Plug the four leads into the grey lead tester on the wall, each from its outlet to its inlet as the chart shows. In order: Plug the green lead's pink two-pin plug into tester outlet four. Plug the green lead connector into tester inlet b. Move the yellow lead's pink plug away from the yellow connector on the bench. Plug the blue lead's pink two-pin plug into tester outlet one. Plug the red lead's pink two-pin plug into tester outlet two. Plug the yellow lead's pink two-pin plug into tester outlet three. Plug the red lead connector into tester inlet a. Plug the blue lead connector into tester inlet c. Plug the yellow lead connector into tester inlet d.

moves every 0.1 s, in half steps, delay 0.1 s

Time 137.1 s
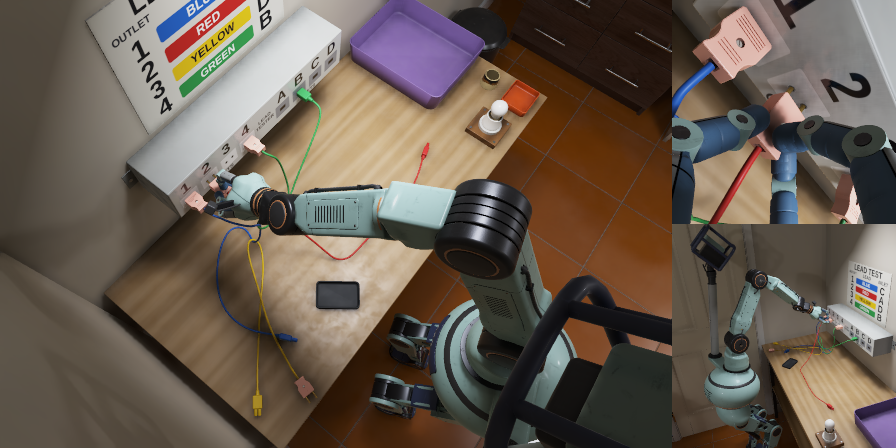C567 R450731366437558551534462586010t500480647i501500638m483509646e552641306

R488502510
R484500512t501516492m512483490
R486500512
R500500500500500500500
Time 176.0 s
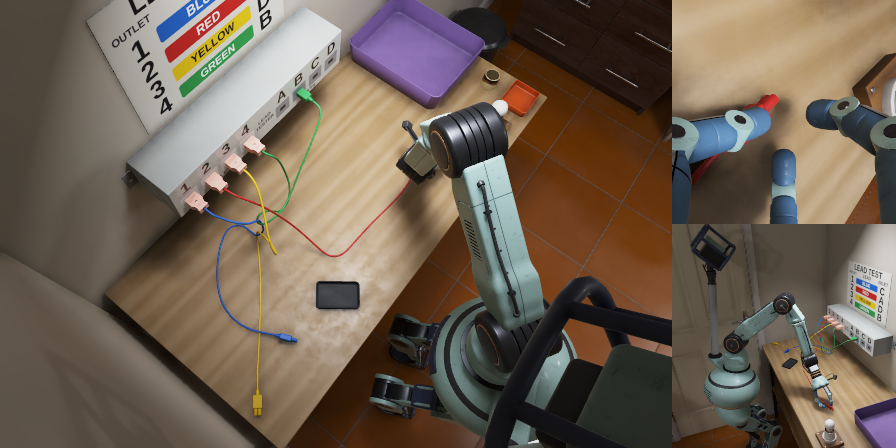C567 R579790431535569563593465487030t500481644i522512647m478512647e560666356

R484508510t500487505
R487502508t500488504
R485486508t500498501
R482480499502500498500t500504498
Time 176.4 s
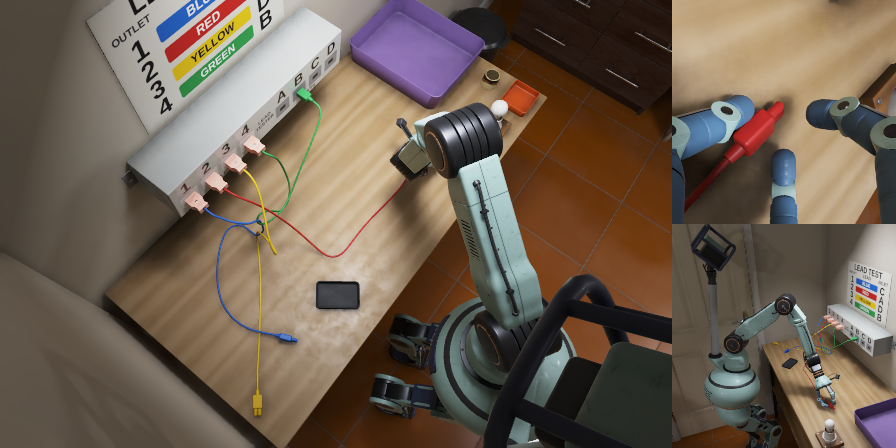C567 R575789433535570563593464487038t500469649i522512647m478512647e558667356

R481482491505500497500t500506498
R479488481507500495500t500505498
R478494471511500494500
R481496467511500494500
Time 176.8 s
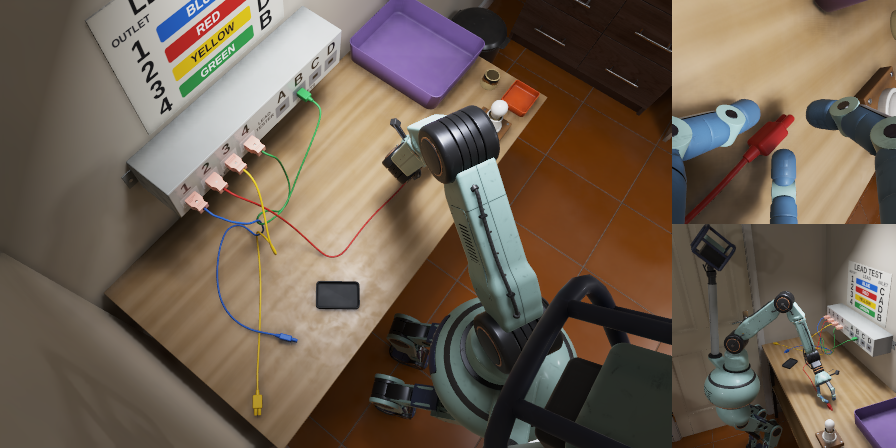C567 R571787429537565566591462486035t500474647i522512647m478512647e554666353

R482498471511500494500
R485498478509500495500
R490498482505500497500
R495498491502500498500
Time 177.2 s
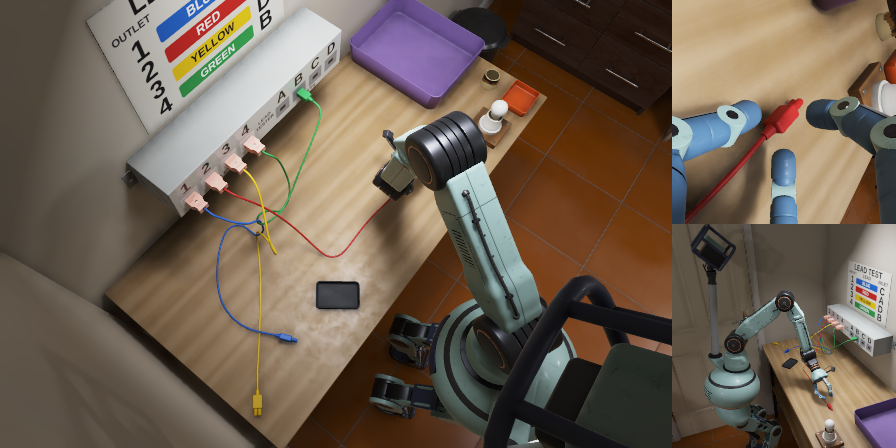C567 R568786424540559570590460483035t500474647i522512647m478512647e550666351

hold
hold
R512510504505506497500t500501499i498500499m502499499
R523520509507510495500t500508497i490495496m510494496
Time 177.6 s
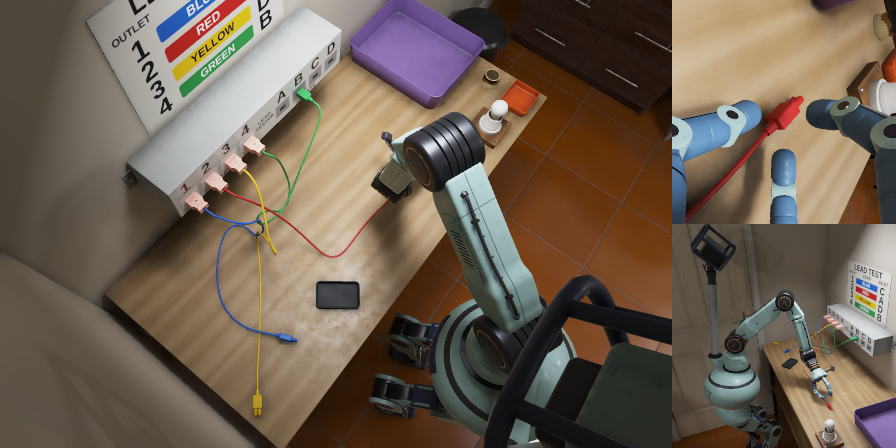C567 R569786424541558570589459481034t500475647i522512647m478512647e550668351

R528528516507512495500t500501500i498499500m502499500
R532530519507512495500t500510496i488493494m513493494
R525528520t500498502i503502502m496502502
R518524519
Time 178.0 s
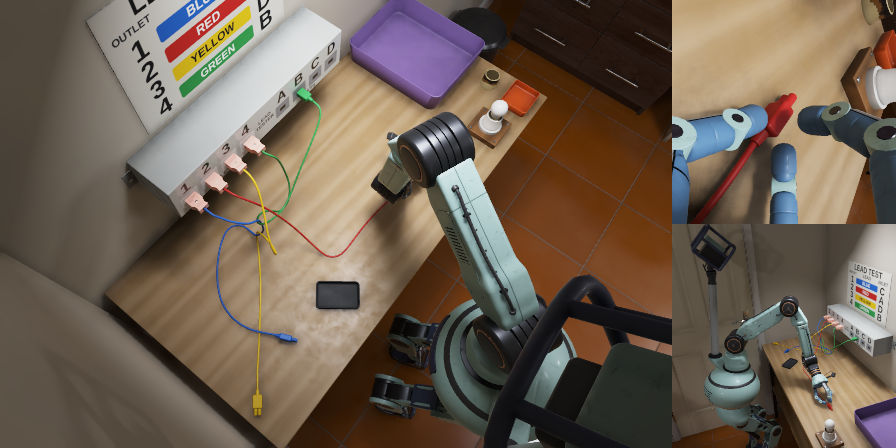C567 R575793428548553569586457473019t500481645i515509644m486508644e549676357

R510516514502500500500
R507510509
Rm499501500
Rt500499500
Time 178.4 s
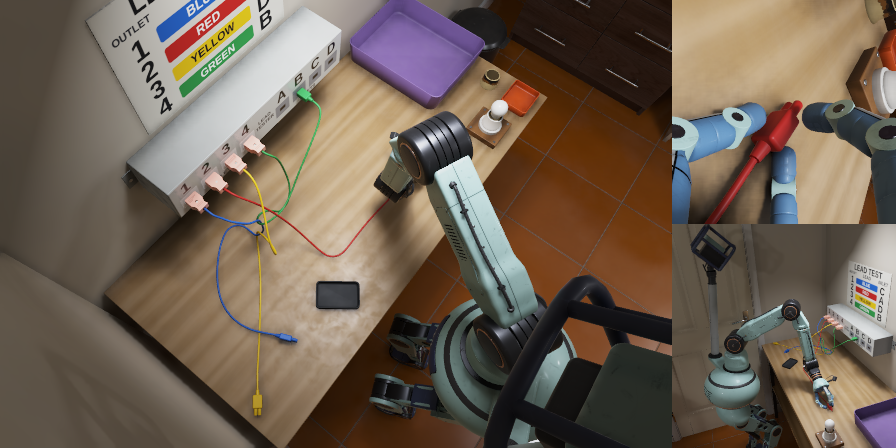C567 R577795430548553570586458472028t500478647i519511647m481511646e550678360

Rt500506500i495497500m505497500
Rt500506499i495497498m505497498
Rt500511496i487492494m513492494
Rt500516492i479488488m520488488
Rt500517490i478487486m522487486
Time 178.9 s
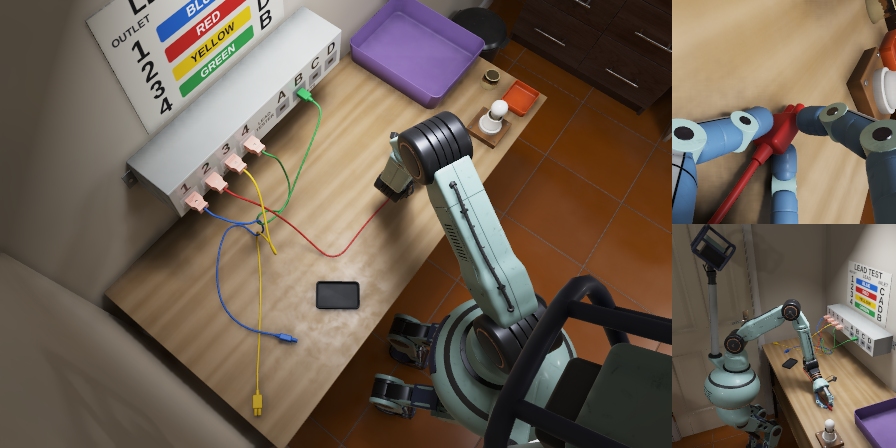C567 R577795430548553570586458472013t500485645i511507644m487508644e550678360

Rt500516492i484491490m519488488
R500502500t500517491i483490489m520487487
Rt500519489i481489486m522485484
R500504500t500521487i478487483m524483480
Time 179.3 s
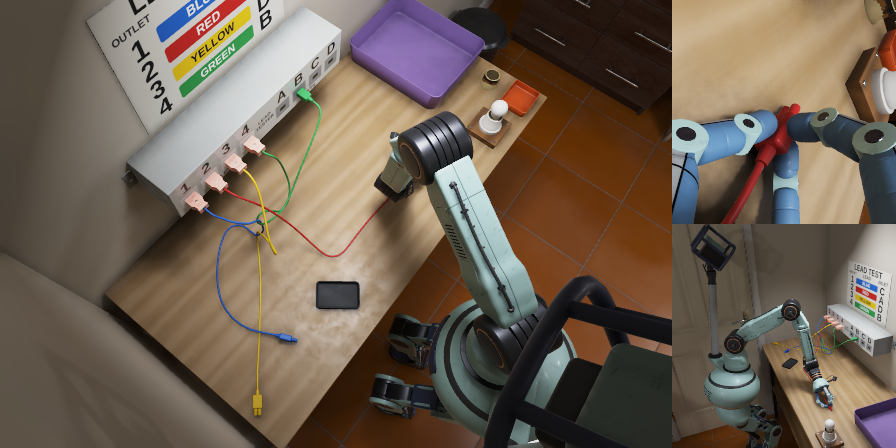C567 R577795430548553570586458472009t500486645i509506643m489508644e550678360

Rt500522486i477486481m525481478
hold
Ri477486482m525481479
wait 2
R500486500
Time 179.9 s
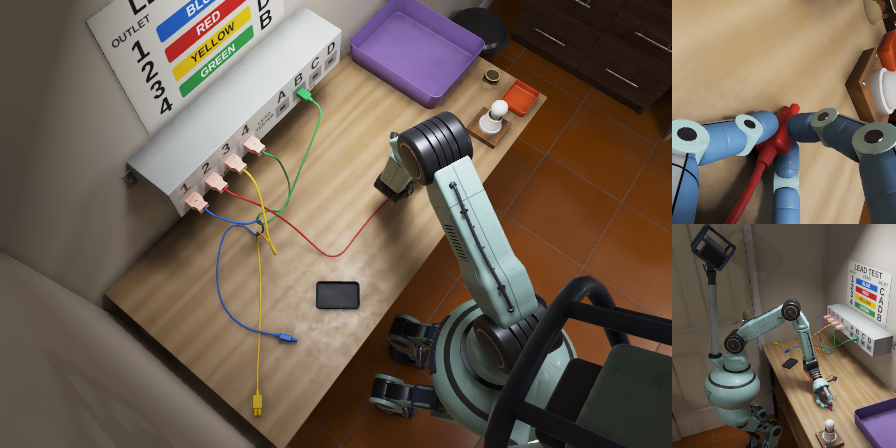C567 R577794430548552570586458472008t500487644i509506643m490508644e550678360

R500466500
R498444500501496496500t500519488i481489485m522481481
R493432495502490488500t500514492i487492491m516484487
R480428485503480476500
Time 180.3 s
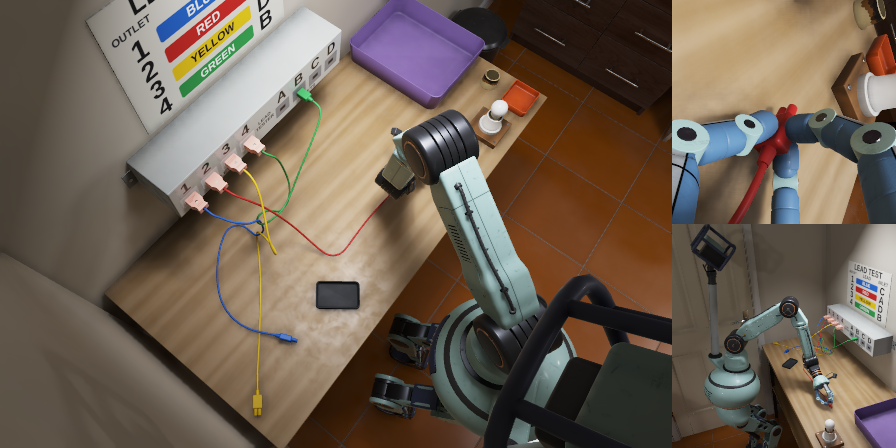C567 R576786430548551571586456474008t500486644i508505643m489507644e551670355

R467428477505472464500t500515492i487493492
R454432471506468458500t500517491i486492491m518484486
R446438468506466456500t500520489i483491488m521482483
R442444465506464456500t500522486i480489485m523481479
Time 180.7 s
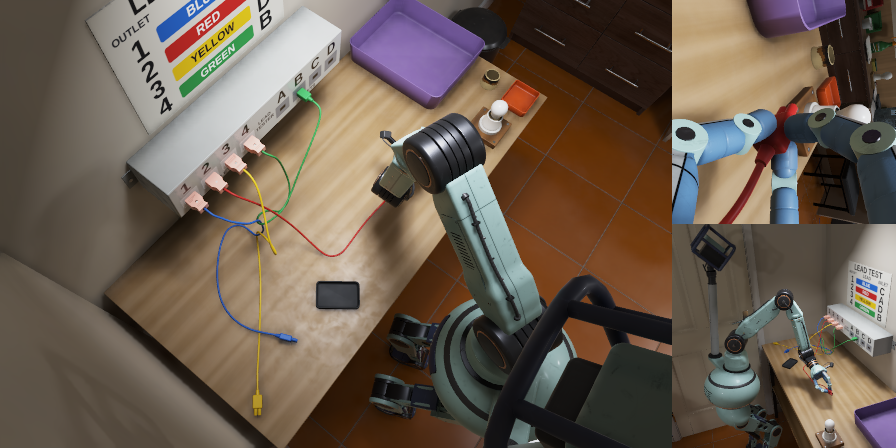C567 R568770425543536583575435490008t500486645i508504643m489507644e548664346

R439446463508464457500t500523486i479488484m525480478
R435448460508464457500
R435450462508464459500
R433452462510464459500
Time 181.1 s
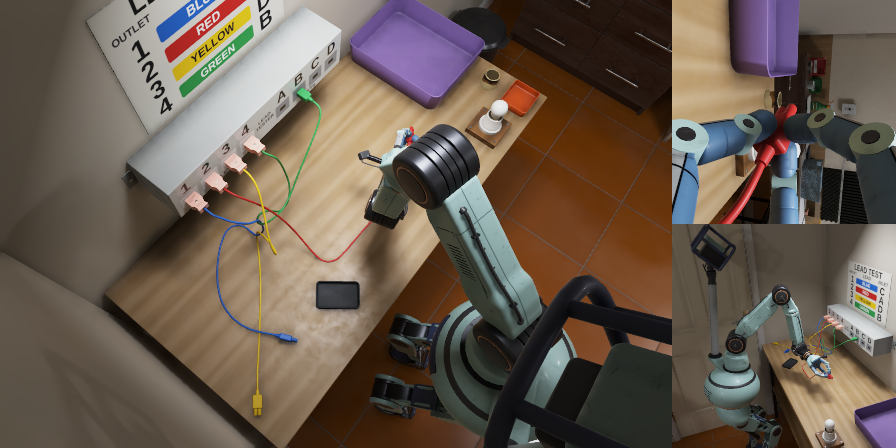C567 R554758417527520594551414503008t500486645i508504643m489507644e544660337

R431452462510464459500
R430454464510464459500m524479478
R428456463512464457500
R426458467514464460500t499523485i480489485m524479477
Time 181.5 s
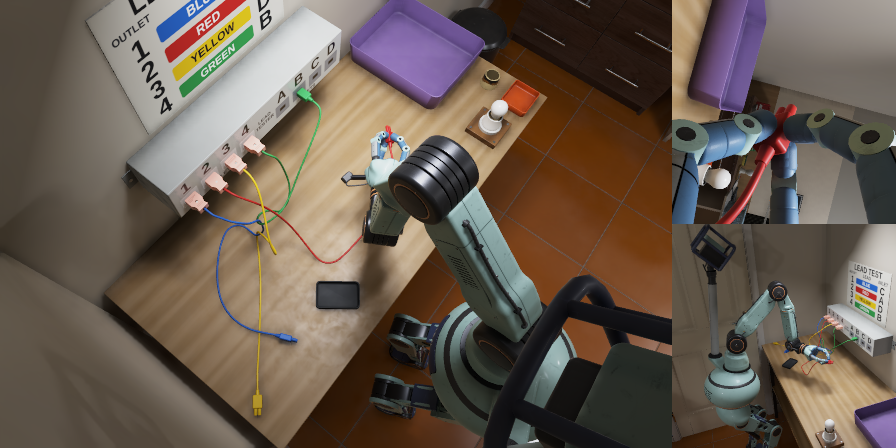C567 R537747408505507600521402506008t500486645i507504643m488506644e542656330

R426462469514464460500
R425466475514464460500
R422472481514464458500
R419478490514464458500t499524485i482489486m525479477
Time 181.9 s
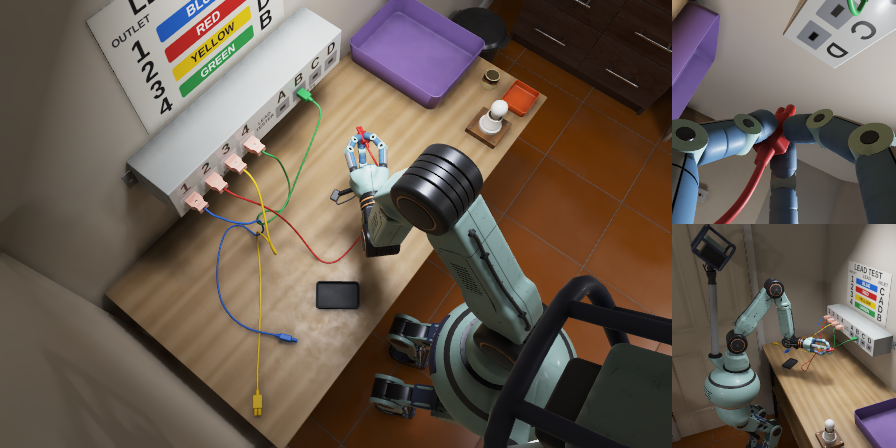C567 R520739402479500598489401497008t500486645i507504642m488506644e543653326

R417482500514466460500
R415488514514468462500
R417494527513470464500
R428498536510478473500
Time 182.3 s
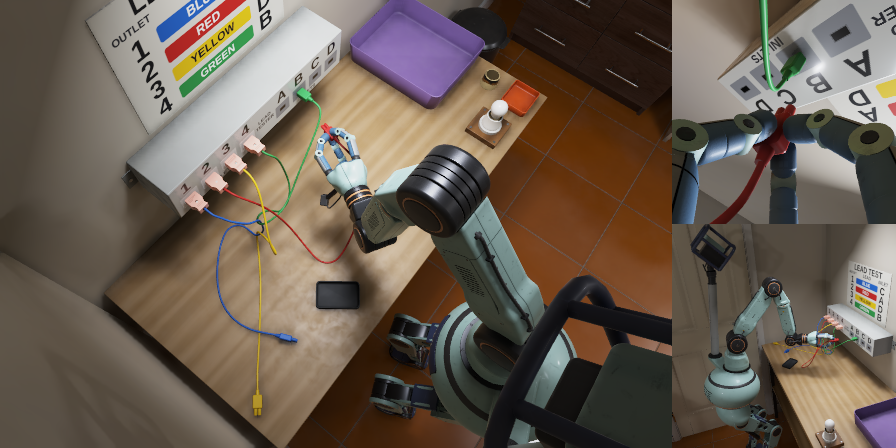C567 R501735402456499590463409481008t500486645i507504642m488506644e544652326

R442500540504488486500
R459500532t499524484i483490487m525478476
R473500522
R486500512t499522486i486492490m523479479
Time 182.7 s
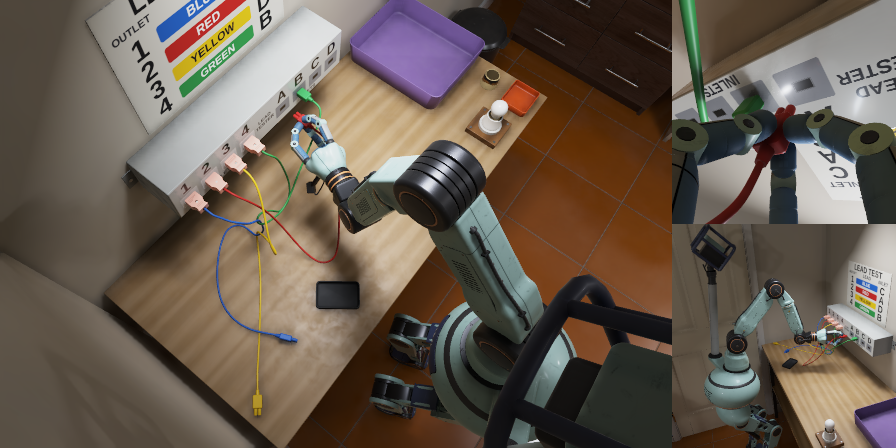C567 R489735409449501586456414475008t500486645i507504642m488506644e543655329

Rt499517490i492495495m517481485
Rt499517490
Rt499518490
Rt499518490i492496496
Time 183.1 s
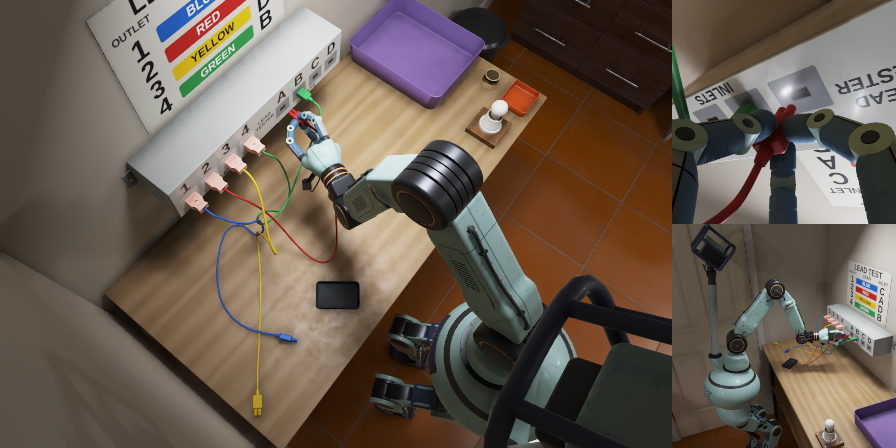C567 R488735410449501586456414475008t500485645i508504643m488506644e543655329

hold
R500500500500498500500
R495500503
R493500505498496498500
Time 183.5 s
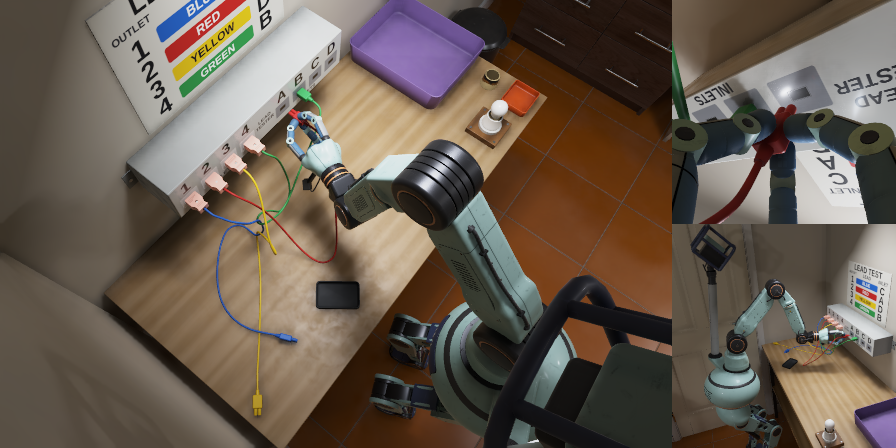C567 R488735411448501585456414475008t500485645i508504643m488506644e543655329

R491498505t499519489i493496495m517481484
R491498505498496498500
R491500505498496498500
R491498507498496498500t499519489i494496496
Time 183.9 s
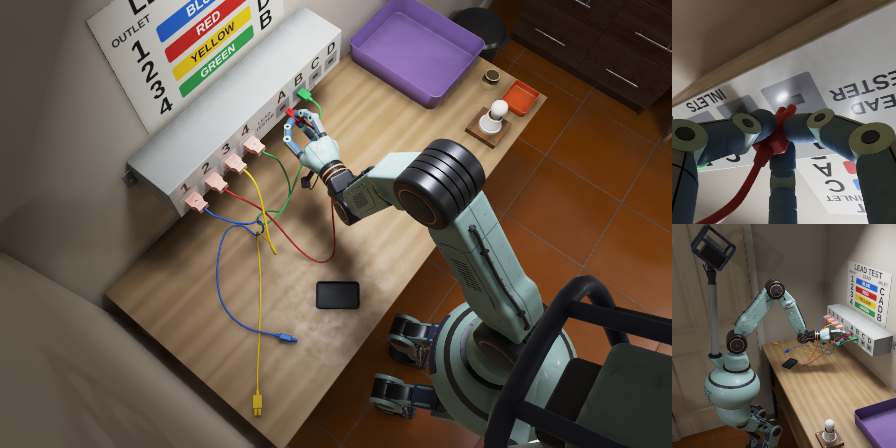C567 R486735412446503584456414474008t500485645i508504643m488506644e544655330

R491498507
R493498507500498500500
R493500505500498500500t499519489i494496497
R491500505t499519489
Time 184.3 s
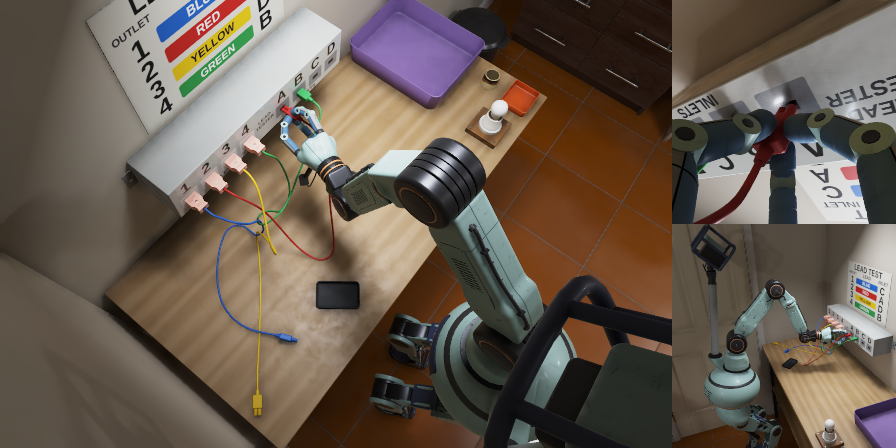C567 R484735413444503583456414474008t500485645i508504643m488506644e544655330

R491500507t499519489
R491500507t499519489m518481484
R491500507t500517491i484491488m521489486
R489500508t500520489i481489485m524487483
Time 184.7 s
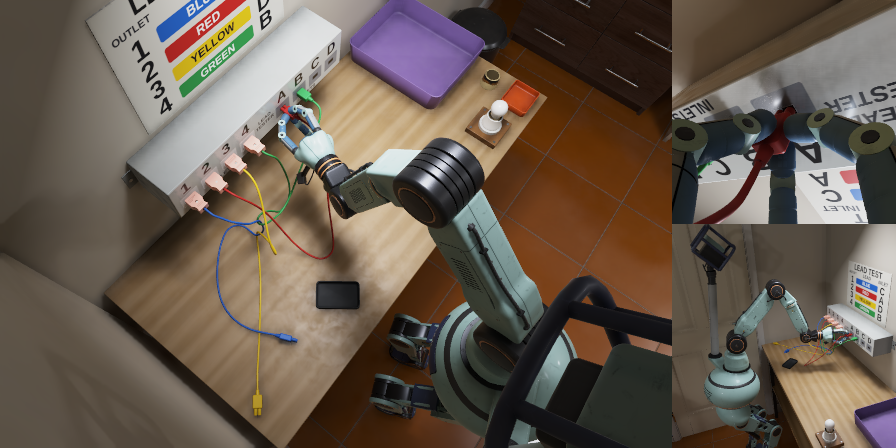C567 R482735414444503583456414474008t500486645i508504643m489507644e543655330

R489500508t500522487i478488482m526485480
R489500508t500523486i477487481m527484478
R488500512
R488500514m526483479
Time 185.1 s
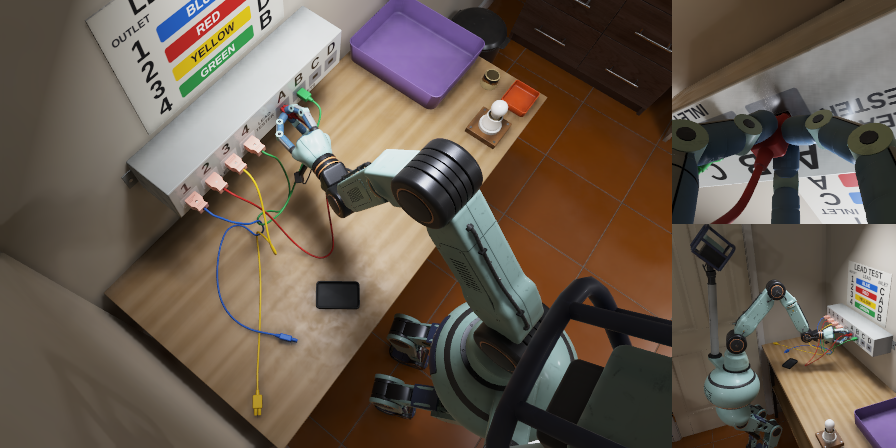C567 R481735414444504583456414474006t500487644i506503641m491508643e543656331

R500502502i479488483
R501500504
R501500504
hold
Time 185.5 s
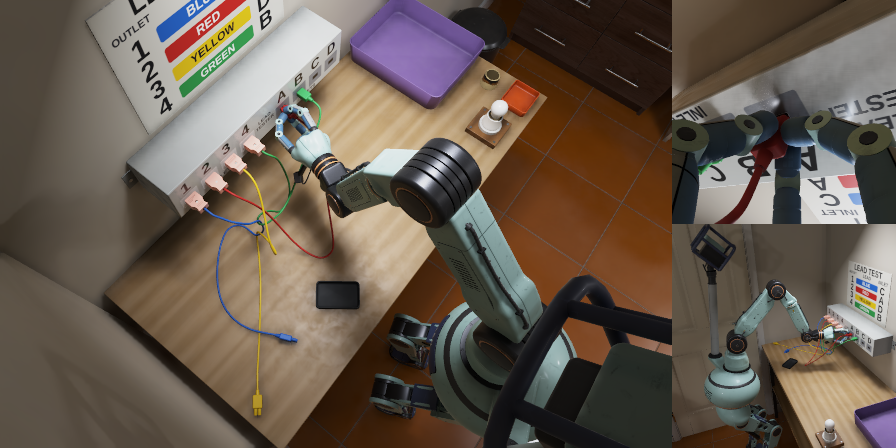C567 R481735414444503583456414474005t500487644i506503641m491509643e543656331

hold
hold
R500500500500500500500
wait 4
Rt500519490i483490487m522484484
Rt500508496i495497497m509492494
R508500501500498500500t500497502i508504504m496499502
R516500500502492502500t500494502i511506505m493501503
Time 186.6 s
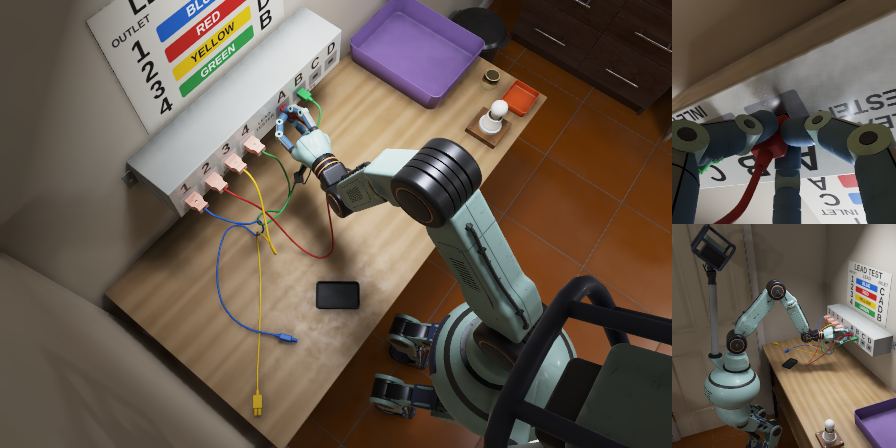C567 R482735414443503582456414474008t500485645i507504642m490509644e543656331

R525500494503486505500t500494502i513507505m492501503
R532500488501484504500t500495501i508505503m493501502
R530500490485482518500t500498500i503502501m497501500
R521498493463482535500m500500499
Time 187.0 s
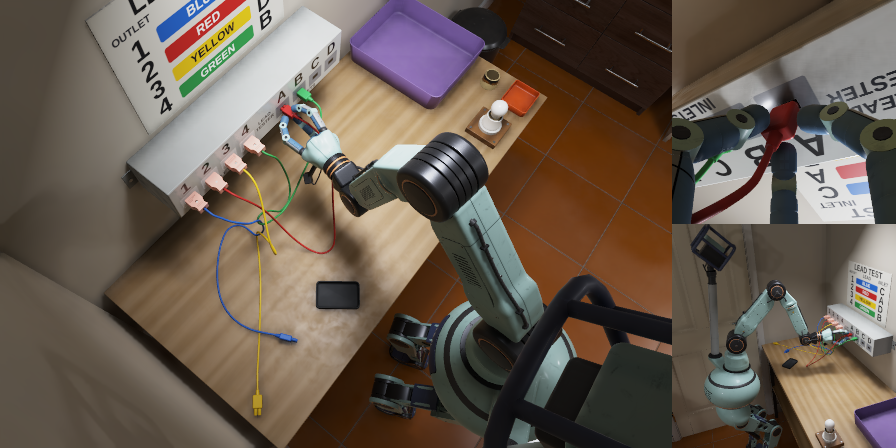C567 R487735412434501575466410472025t500479647i518510647m482510647e547655334

R512498498447484549500i499499500m501500500
R506500501438488554500t500501500m501500500
R504500503438492554500
R502500502442496550500t500502500i497499500m502499500
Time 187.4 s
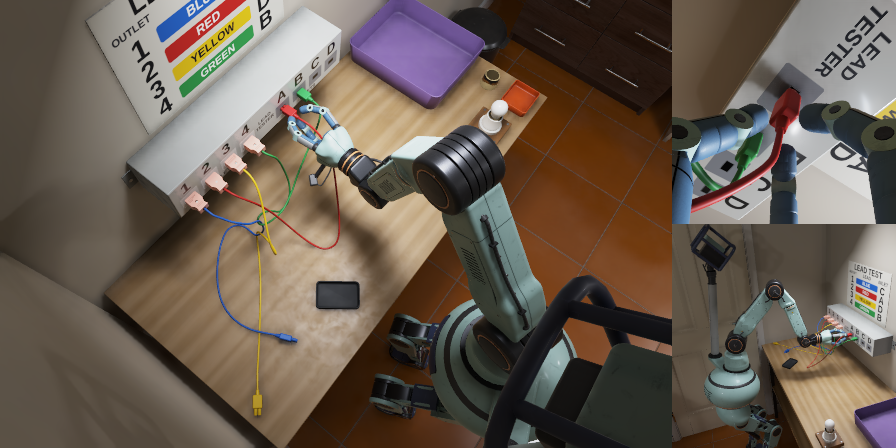C567 R489735412427506568498400507024t500480647i517510647m483510647e552653335

R502500500449496545500t500505500i495497500m504497500
R502500500461496535500t500505500m504497500
R500500502475498521500t500505500i495497500m505497500
Rt500505500i495497500m505498500
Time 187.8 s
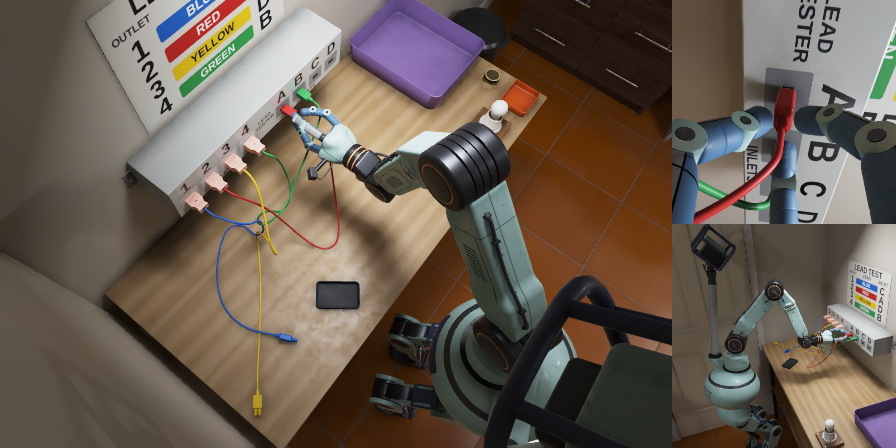C567 R489735412423506564526412540015t500485647i513507647m486508647e553653336

R500500500t500505500i495497500m505498500
Rt500505500i495497500m505497500
Rt500503500i495497500m505497500
Rt500502499i497499499m502499499
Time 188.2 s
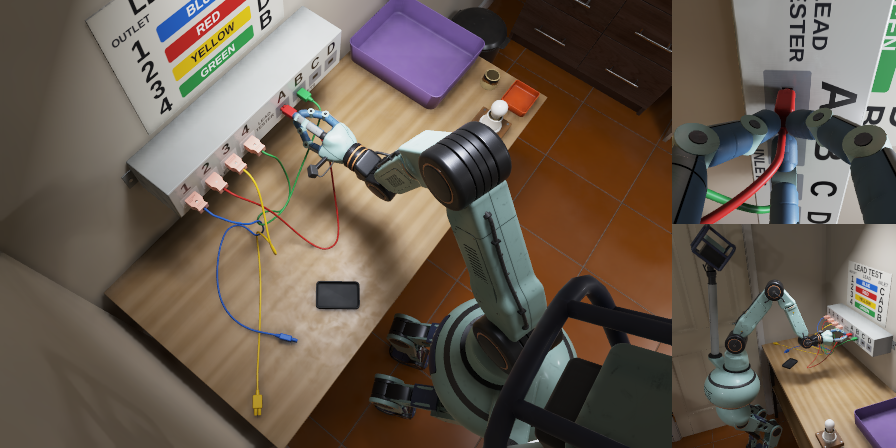C567 R489735412423507564527413542005t500489647i509505648m491506647e553653336

Rt500507497i491495495m508495495
Rt500512494i486492491m514492491
Rt500514493i484491489m516491490
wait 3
R495500503
R491500507
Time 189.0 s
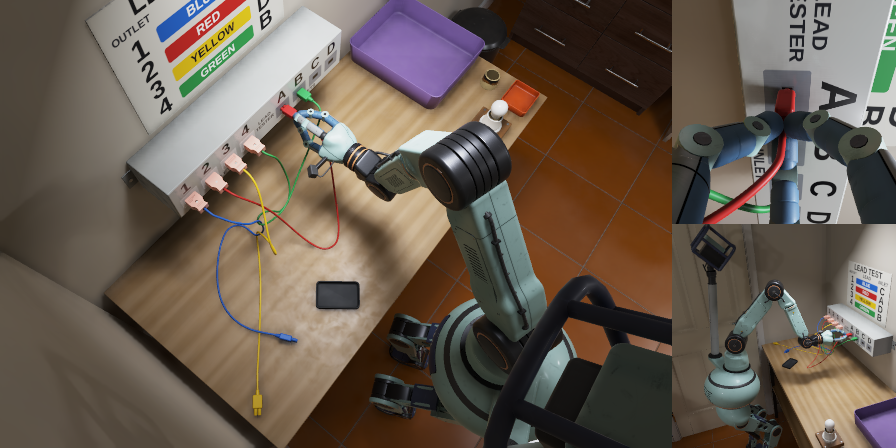C567 R489735412423507564527413542002t500491647i507505647m492505647e553653336

R489500508
R486500510
R482500512
R480500513
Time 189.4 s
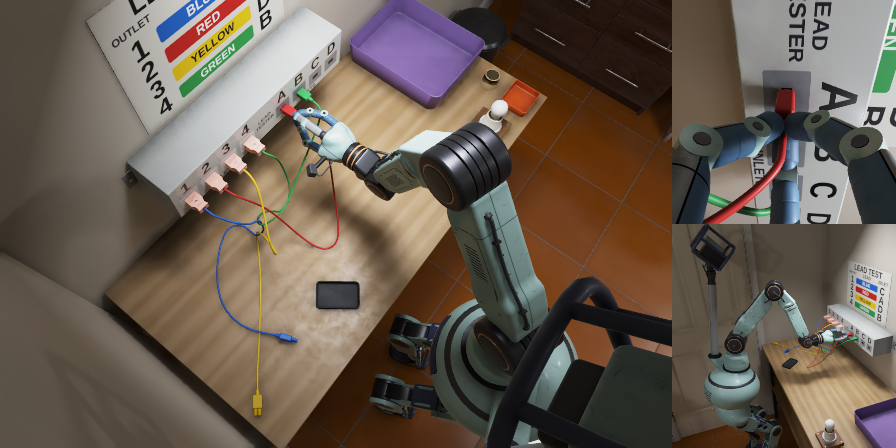C567 R488735413423507564527413542002t500491646i507505647m492506647e553653336

R480502515
R479500517500500502500
R477500519
R475500523
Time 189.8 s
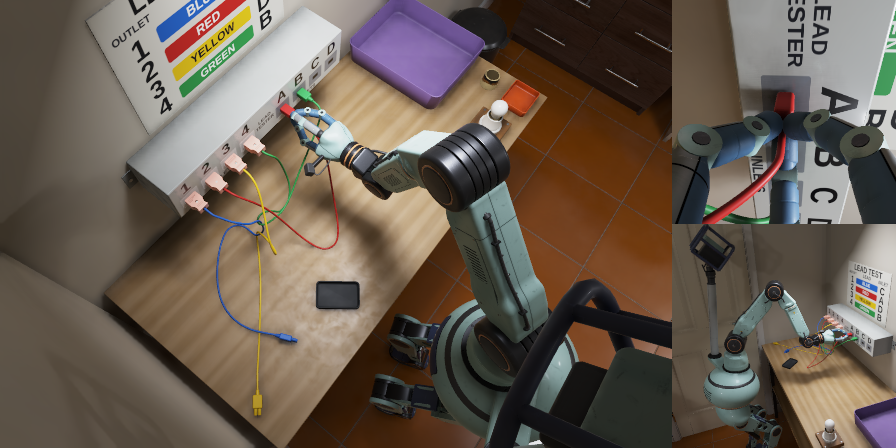C567 R487735413423507564528414542002t500490647i507504646m493505646e552654337

R472500524
R495504505500500500500
R495502505
hold
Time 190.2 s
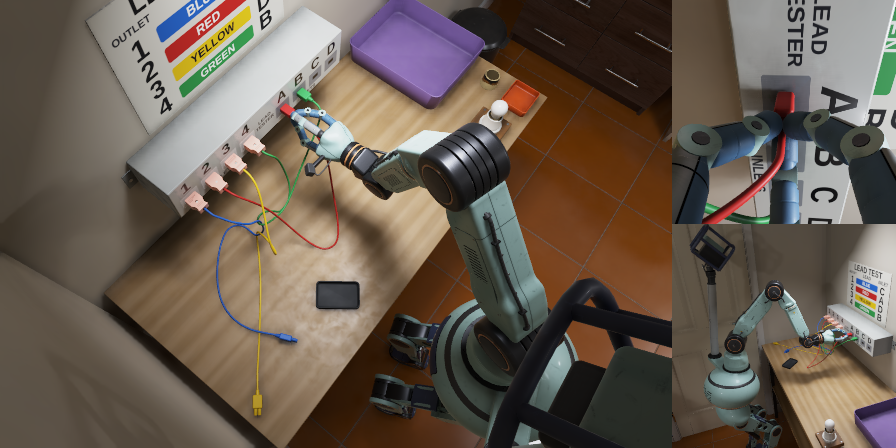C567 R487735413423507563527414543002t500490647i507504646m493505646e552653337

hold
hold
hold
R498502502
hold
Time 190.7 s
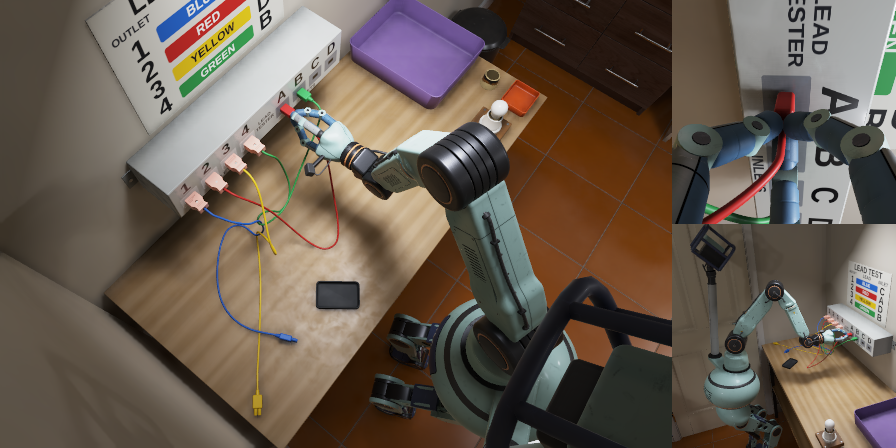C567 R488735413423507563528414542002t500490647i507504646m493505646e552653336

hold
hold
R500500500
hold
hold
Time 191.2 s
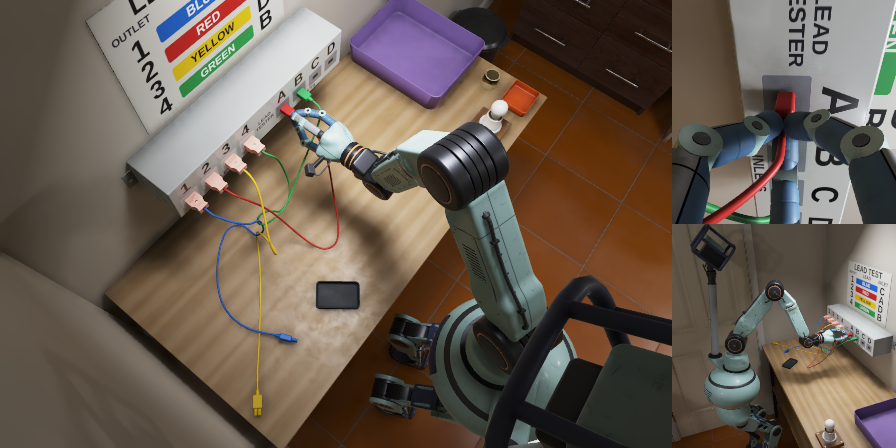C567 R488735413423507563528414542002t500490647i507504646m493505647e552653336

hold
Ri484491491
R497500504t500511494i487492492m512492492
R495500507t500504497i495497496m505497496
R495500507t500497499i504502499m497501499
Rt500495500i506504500m494503500
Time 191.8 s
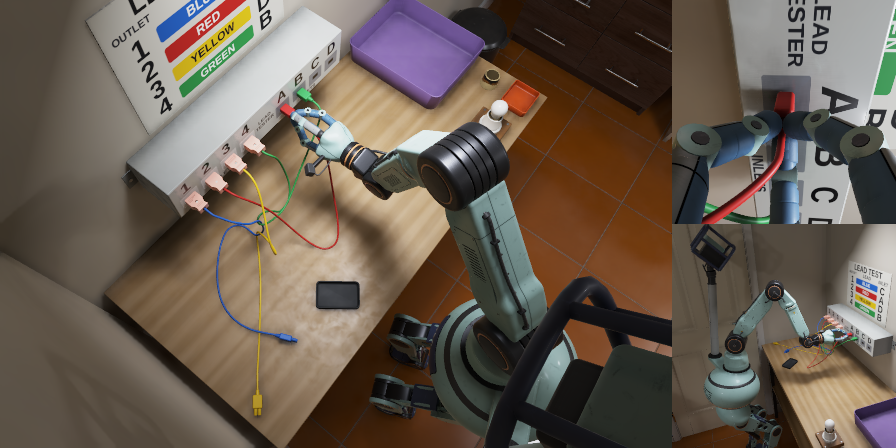C567 R487735413423507563528414542004t500489646i508504646m492505646e552653337

Rt500495500i506504501m494503501
R497500504t500496500i506505502m494503501
Rt500499500i506505503m497501501
R498500502t500499500i508506503m498501500
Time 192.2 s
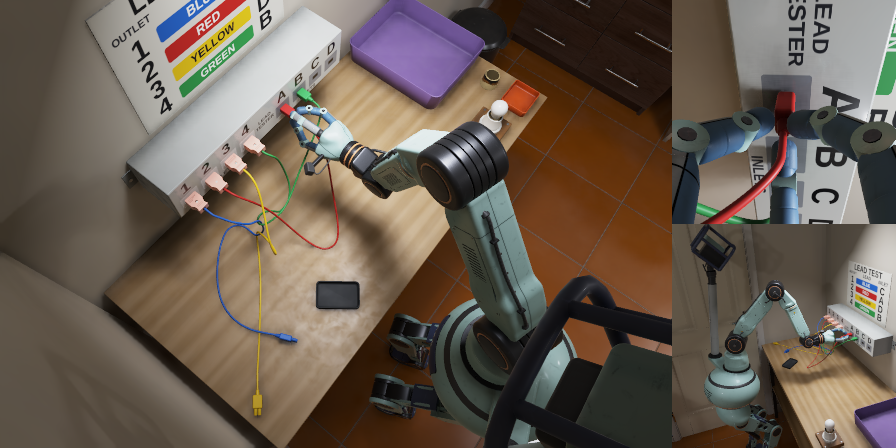C567 R487735414423507563528414542014t500484646i511506645m486508647e552653337

R505498495t500491500i517511502m492505500
R514496486i519512502
R524486473499500496500i509506500
R532470460495500493500t500497500i500499500
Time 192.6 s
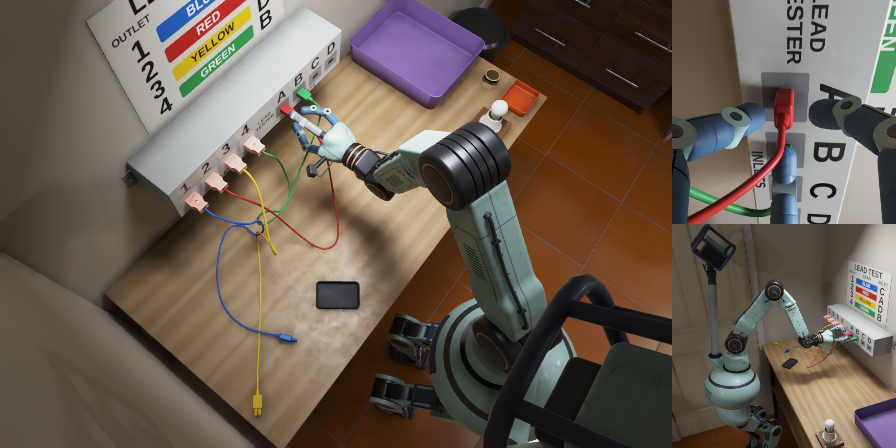C567 R490734411423508563527414543037t500475646i527516647m479512646e554651334

R527462449492500485500i496497500
R520464444488502472500
R507478434486500460500i498499500
R497498423483496449500
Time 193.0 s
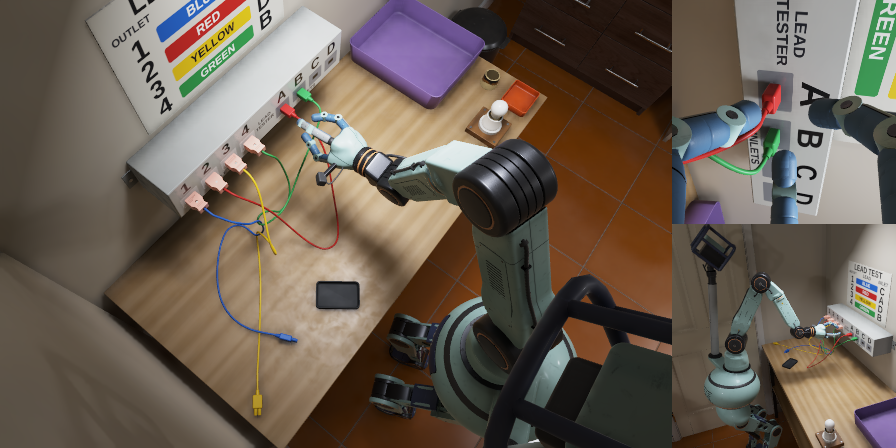C567 R494727396428532562506414551036t500474646i523513647m478513647e564638316

R490516414480494445500
R486526411478492444500
R483534409476488444500
R481540408474486444500
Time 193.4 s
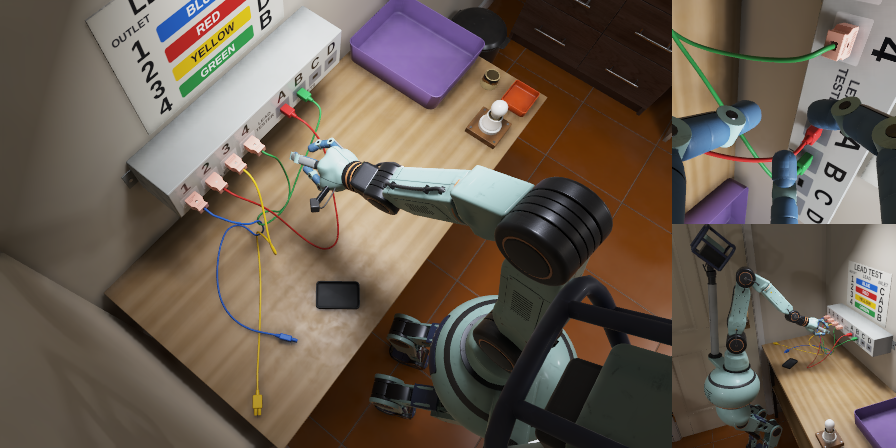C567 R492734376445567549468428562036t500474647i523513647m478513647e572633301

R479542408473486446500
R477544406475484448500
R476546402473484448500
R477546406471484447500
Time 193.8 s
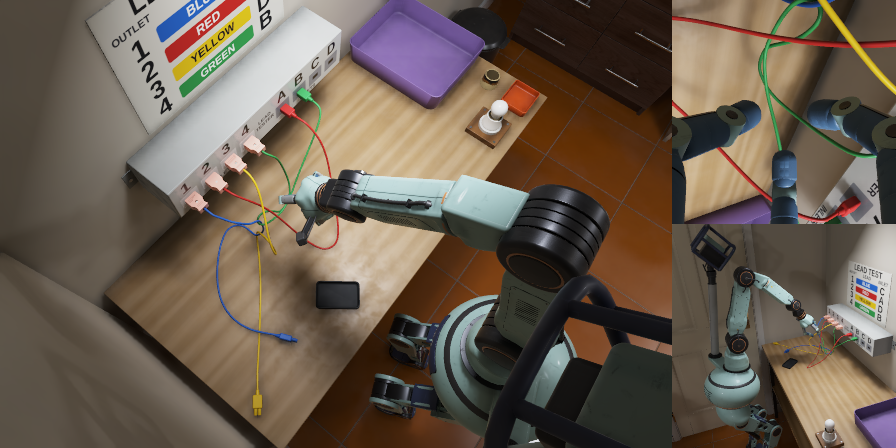C567 R489744356472591530438459567036t500474647i523513647m478513647e568634301

R477548408471484449500
R477550410471484449500
R476552414469484449500
R476554416469484451500
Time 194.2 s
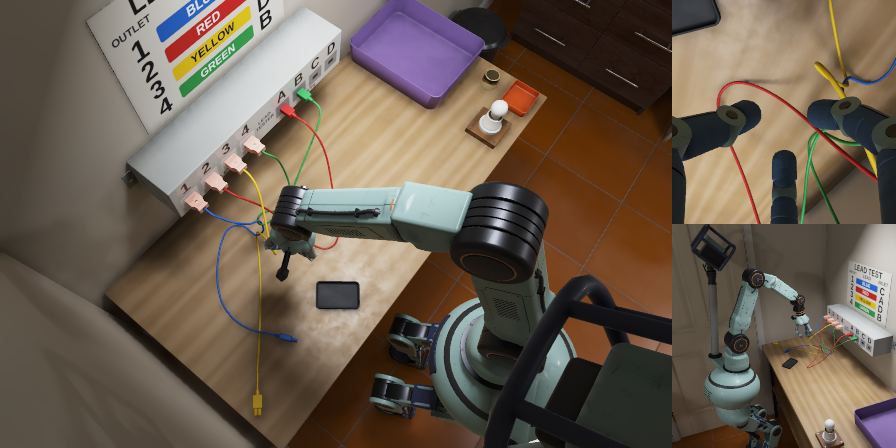C567 R486753338502599511423494564036t500474647i523513647m478513647e551641305

R475558418469484451500
R477558420469484451500
R475560422466484453500
R474562426466484453500
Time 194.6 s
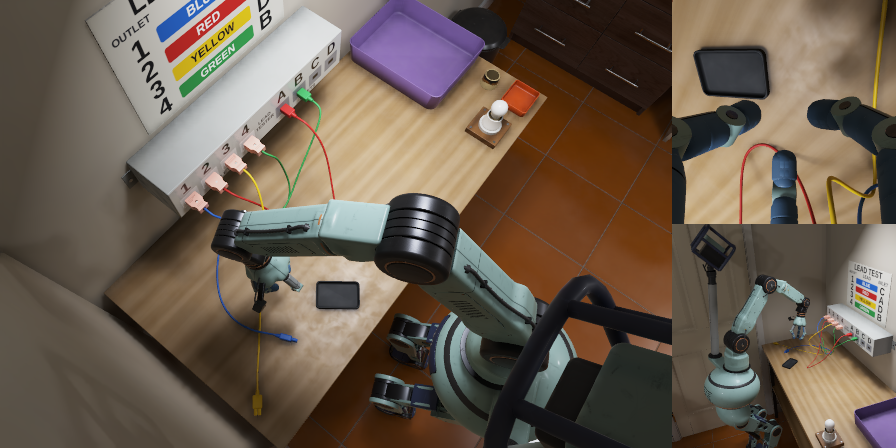C567 R482765319538592491422537551036t500474647i523513647m478513647e528658307

R475564434468484455500
R472568439468484455500
R473564450469486461500
R477556462474488468500
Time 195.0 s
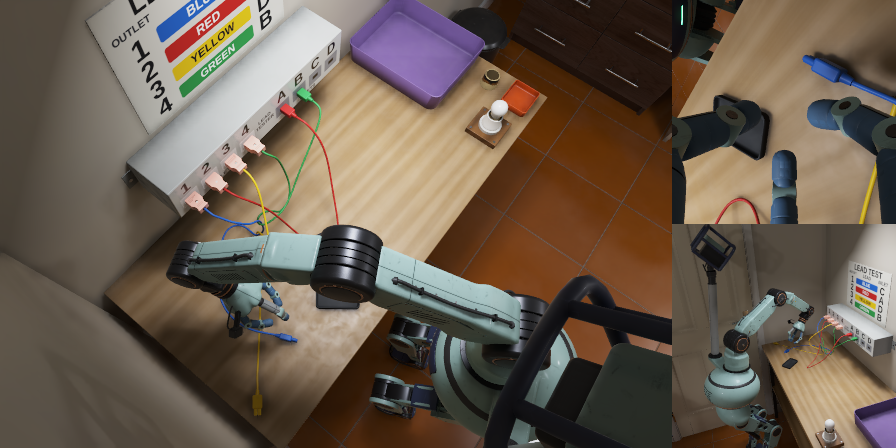C567 R476780305569569478437572527036t500474647i523513647m478513647e508688306

R483542475479492477500
R490530484486494484500
R495518491493496493500
hold
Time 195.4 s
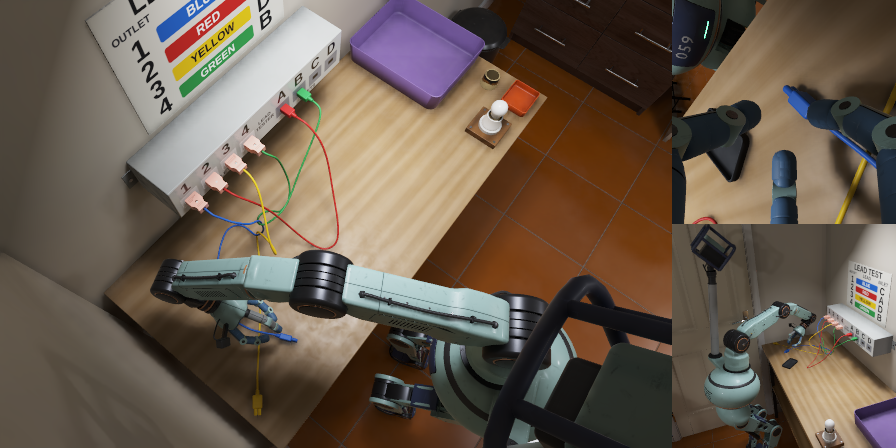C567 R474785301577559475443581518036t500474647i523513647m478513647e503707305

hold
hold
hold
R504512499499498494500t500501500i498499500m501499500
R511524495497494490500t500508497i490494496m510494496
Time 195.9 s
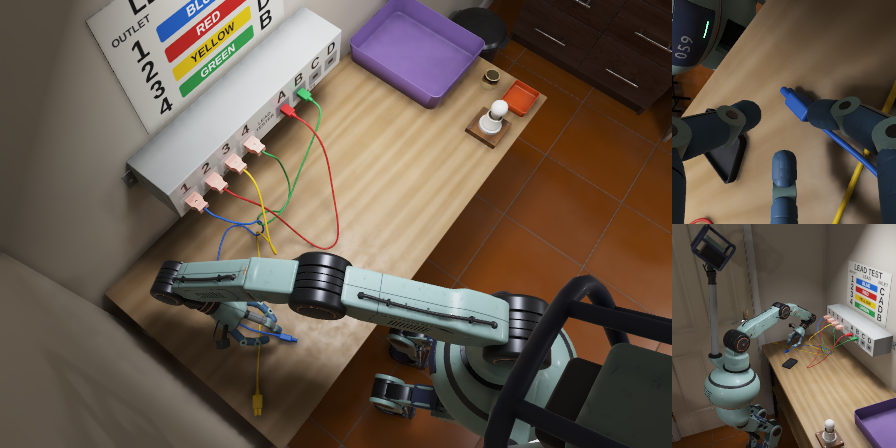C567 R475785301577559475444581518036t500474647i523513647m478513647e502708305

R518534490497492490500t500501500i498499500m501499500
R522534489497494492500t500510496i487492494m513492494
R523530491t500498502i503502502m497502502
R521520495
